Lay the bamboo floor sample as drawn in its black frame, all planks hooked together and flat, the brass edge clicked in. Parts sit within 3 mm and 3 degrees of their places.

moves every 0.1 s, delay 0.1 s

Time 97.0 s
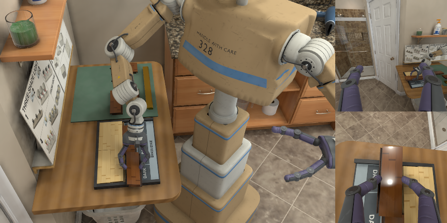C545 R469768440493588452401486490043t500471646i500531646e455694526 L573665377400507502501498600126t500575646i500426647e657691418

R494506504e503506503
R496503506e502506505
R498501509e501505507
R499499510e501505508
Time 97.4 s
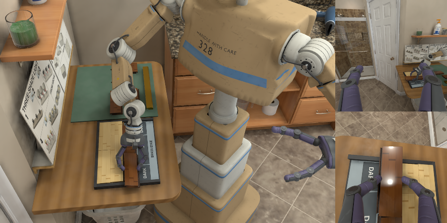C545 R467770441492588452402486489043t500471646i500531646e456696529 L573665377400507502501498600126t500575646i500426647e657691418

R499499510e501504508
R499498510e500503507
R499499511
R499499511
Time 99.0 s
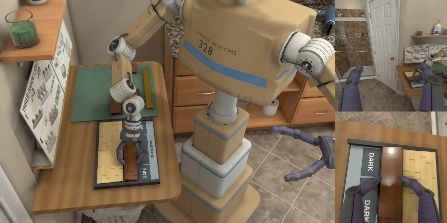C545 R466772450492590457402486488043t500471646i500531646e455698533 L573665377400507502501498600126t500575646i500426647e657691418

Rt500518495i500472491
Rt500506499i500490498
Rt500499500i500501500
Rt500497500i500503500
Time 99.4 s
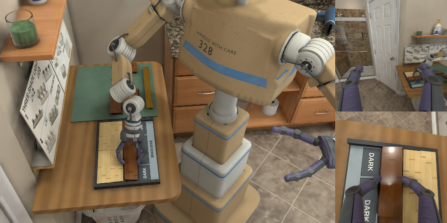C545 R466772450492590457402486488046t500469646i500531646e455698533 L573665377400507502501498600126t500575646i500426647e657691418

Rt500496500i500504500
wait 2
Rt500499500
Rt500499500
hold
R499498501
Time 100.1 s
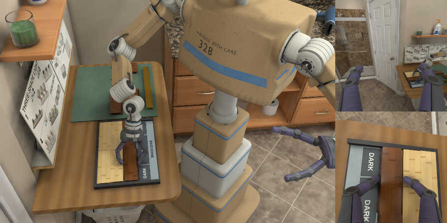C545 R466772450492590457402486488054t500465646i500535646e455698533 L573665377400507502501498600126t500575646i500426647e657691418

R496498501
R492498501
R493499501
R495499501
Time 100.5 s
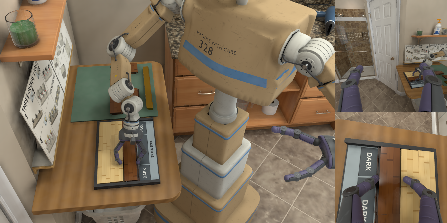C545 R464772449492590457402486488054t500464646i500535646e455697533 L573665377400507502501498600126t500575646i500426647e657691418

hold
hold
hold
R501490501t500498500i500502500
R501482504500499501500
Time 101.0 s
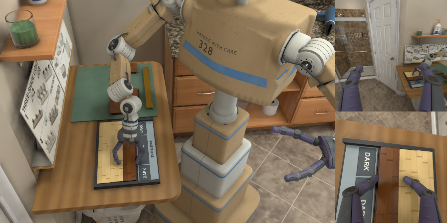C545 R463771449492590457402486489055t500463646i500535646e454697533 L573665377400507502501498600126t500575646i500426647e657691418

R501480515502495503500e496498507
R501482528505489505500
R500489537509481508500
R498494543512473511500
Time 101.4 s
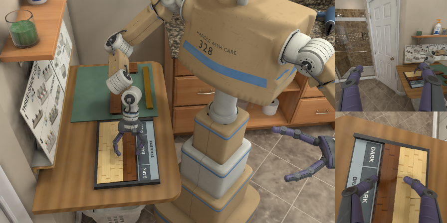C545 R463764459491592462406480472058t500462646i500537646e451694538 L573665378400507502502498600126t500575646i500426647e657691418

R498498548514469511500e486483508
R498498553515468511500e485481511
R497498555515468509500e484477511
R497499555515468507500e483471509
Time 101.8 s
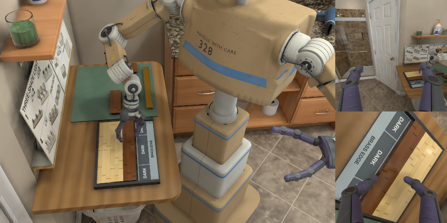C545 R463763480490597476433476430058t500462646i500537646e445686543 L573665377400507502502498600126t500575646i500426647e657691418

R496499555515467506500e485470508
R496499555515467504500e486469509
R494499556516467502500e489474513
R492498556516466500500e491477517
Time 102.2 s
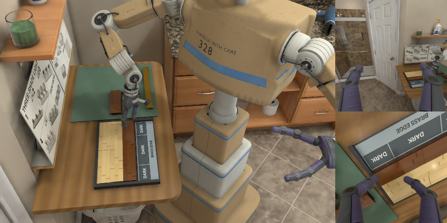C545 R461763503490599492474489404058t500462646i500537646e439675549 L573665377400507502502498600126t500575646i500426647e657691418

R491498555515466497500e494481521
R490499555514466495500e497484523
R490499554514466493500
R490498553513466492500
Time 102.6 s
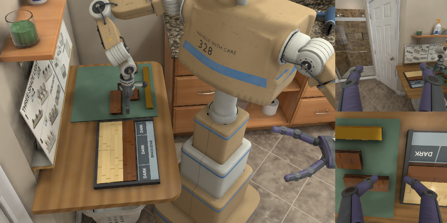C545 R456763525496600509523509403058t500462646i500537646e437668560 L573665378400507502502498600126t500575646i500426647e657691418

R491498553512466492500
R492499554512467492500
R495499554512467491500
R496499554512466490500
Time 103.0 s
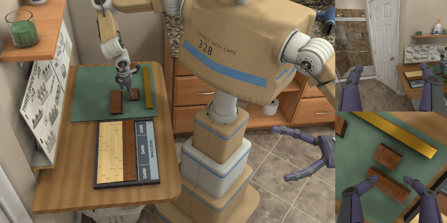C545 R453763548499597525568519429058t500462646i500537646e439665571 L573665378400507502502498600126t500575646i500426647e657691418

R500499553511468491500
R503498553511468491500
R506498552512468491500
R508499549512469491500
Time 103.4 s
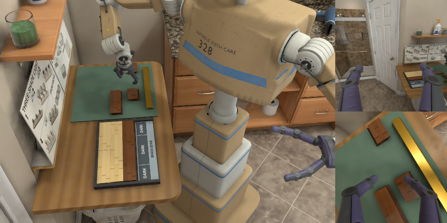C545 R454763571497592540594516471058t500462646i500537646e441664579 L573665378400507502502498600126t500575646i500426647e657691418

R509500541512470490500
R508500536512472490500e500507496
R506502539508482494500
R504505546503492498500
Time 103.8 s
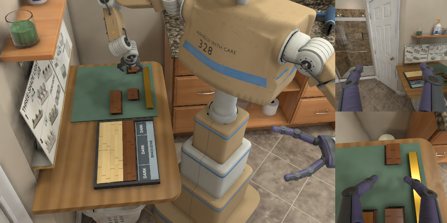C545 R456763588491585551599505510058t500462646i500537646e443665582 L573665377400507502502498600126t500575646i500426647e657691418

R503509548
R501511542
R499508529
R499504517
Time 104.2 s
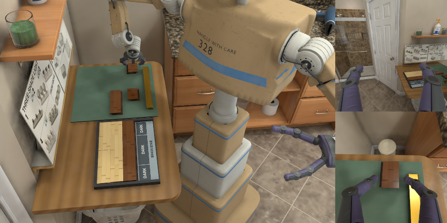C545 R457768605490585552599505511058t500462646i500537646e448661593 L573665378400507502502498600126t500575646i500426647e657691418

R500501508
R501500504500500501500
hold
hold
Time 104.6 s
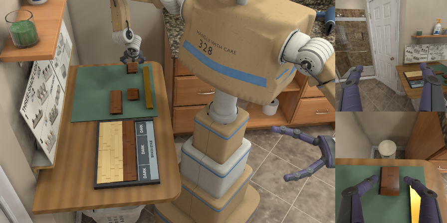C545 R456768607489585552599506511058t500462646i500537646e449661594 L573665378400507502501498600126t500575646i500426647e657691418

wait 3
R501499500
hold
R501500500
hold
hold
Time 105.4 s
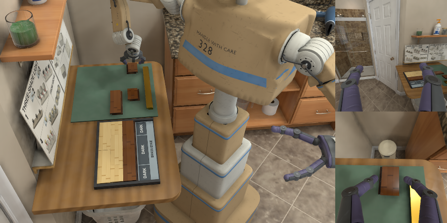C545 R456768607489585552599506511058t500462646i500537646e449661594 L573665378400507502501498600126t500575646i500426647e657691418

R499503499
R498507498500499499500
R498510499
R500512500
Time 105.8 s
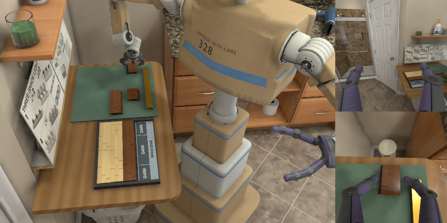C545 R456771606489585552599505512058t500462646i500537646e448663592 L573665378400507502501498600126t500575646i500426647e657691418

R501511500
R501508500
hold
hold
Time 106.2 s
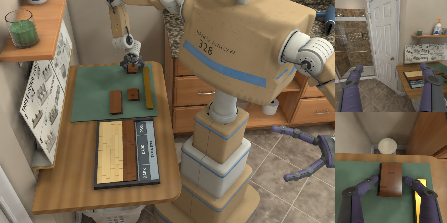C545 R456775606490585552599505512058t500462646i500537646e447666589 L573665378400507502501498600126t500575646i500426647e657691418

hold
Rt500512500i500488500
hold
Rt500512500i500489500
R500500501t500505498i500492498
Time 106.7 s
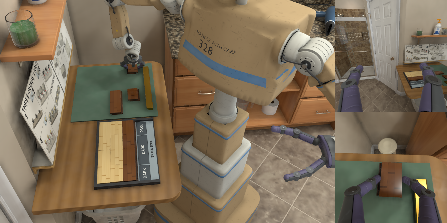C545 R456775606489585552599505512046t500469647i500531647e447666589 L573665378400507502501498600126t500575646i500426647e657691418

Rt500514495i500478493
Rt500522492i500465486
Rt500523492
Rt500525492i500464486
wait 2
R501491500
R501481499
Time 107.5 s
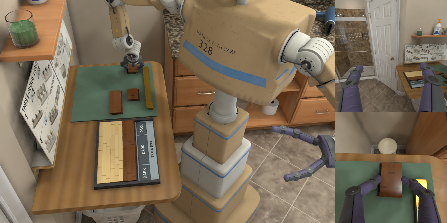C545 R456775606489585552599505512043t500470646i500530646e447665590 L573665378400507502501498600126t500575646i500426647e657691418

R502474494500501500500
R503472487500503500500
R503478482500515500500
R502487478501528500500
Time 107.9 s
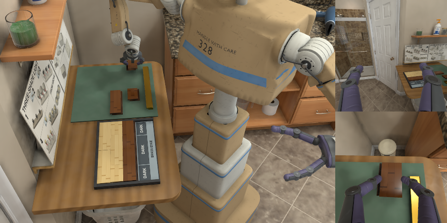C545 R456765602491585552600505508043t500470646i500530646e448660593 L573665378400507502501498600126t500575646i500426647e657691418

R503494472501536500500
R504496466501537500500
R505495463501537500500
R506495462500537499500
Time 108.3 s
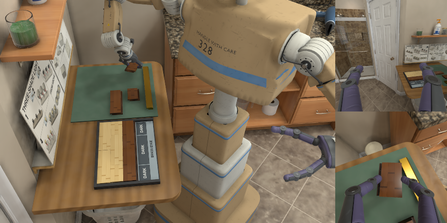C545 R458762589517585550591505459043t500470646i500530646e444662586 L573665378400507502501498600126t500575646i500426647e657691418

R506496463500537499500
R506496463500537500500
R506497463500537500500
R506498463499537500500
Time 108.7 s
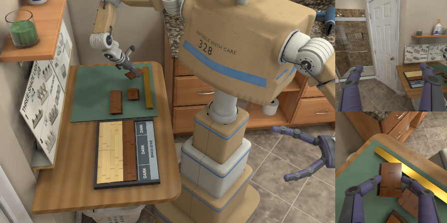C545 R461761573541585534557505418043t500470646i500530646e443662583 L573665378400507502501498600126t500575646i500426647e657691418

R506498464499536499500
R506498465499536499500
R507499465497537500500
R508499465496537501500
